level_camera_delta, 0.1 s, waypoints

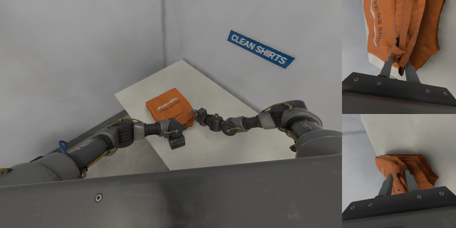R 163 727 462, -45 56 70, 30 83 -48, 33. L -26 726 349, -25 68 69, 23 74 -64, 33. Base. Head -5 58. Camera 825, 0 85 53, 100 0 0

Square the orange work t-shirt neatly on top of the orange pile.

R501500498500501499499 L501500498500500500499 B500500500 E497502
